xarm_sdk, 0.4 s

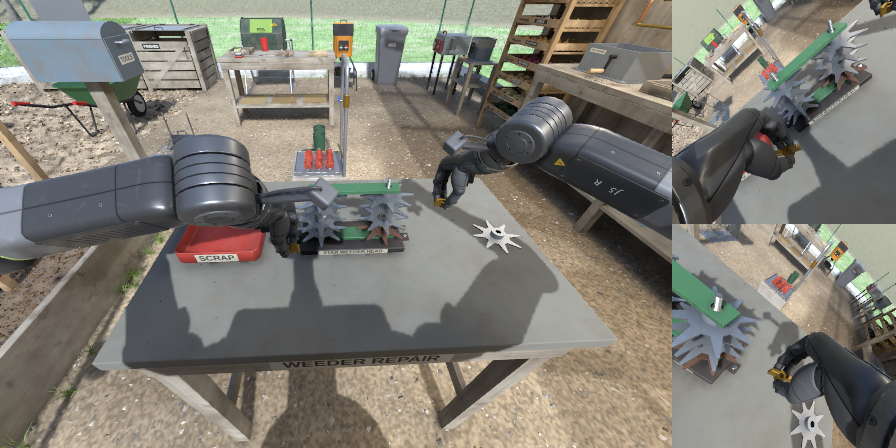R 603 -266 114, -1 5 -100, 99 11 0, 10, tips 15 32 124, 24 55 125, 6 58 126, -10 43 56, -22 42 51. L 471 65 122, 0 -5 -100, -99 10 0, 9, tips 15 -33 124, 24 -57 126, 6 -58 125, -10 -43 55, -22 -42 51. Base. Head -3 34. Camera 151 -5 454, 75 -4 -66, -5 -100 1
right.set_servo_cartesian([602.9, -266.3, 113.9, -179.8, -2.8, 96.2])
right.set_gripper_position(85)
right.move_thumb(14.7, 32.0, 124.1)
right.move_index(24.3, 55.4, 125.4)
right.move_middle(6.0, 57.7, 125.6)
right.move_ring(-10.2, 43.0, 55.6)
right.move_little(-22.0, 41.6, 50.5)
left.set_servo_cartesian([471.3, 65.1, 121.8, -179.8, -2.7, -95.9])
left.set_gripper_position(82)
left.move_thumb(14.7, -32.8, 124.2)
left.move_index(23.9, -56.7, 125.6)
left.move_middle(6.4, -57.5, 125.4)
left.move_ring(-10.1, -42.6, 55.5)
left.move_little(-21.9, -42.2, 50.7)
base.move(0.0, 0.0, 0.0)
head.move(-2.7, 33.8)

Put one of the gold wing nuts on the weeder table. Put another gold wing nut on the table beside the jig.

right.set_servo_cartesian([602.0, -266.6, 29.4, -179.9, -2.7, 96.4])
right.set_gripper_position(0)
right.move_thumb(15.3, 42.4, 121.0)
right.move_index(23.1, 50.5, 123.7)
right.move_middle(5.8, 51.7, 122.8)
right.move_ring(-10.6, 42.6, 56.0)
right.move_little(-21.4, 41.7, 51.3)
left.set_servo_cartesian([470.6, 64.7, 31.1, -179.9, -2.7, -96.0])
left.set_gripper_position(0)
left.move_thumb(17.1, -44.2, 121.2)
left.move_index(22.6, -50.2, 123.2)
left.move_middle(6.4, -51.7, 123.4)
left.move_ring(-10.4, -42.2, 55.8)
left.move_little(-21.4, -41.7, 51.0)
base.move(0.2, 0.0, 0.0)
head.move(-2.8, 33.7)
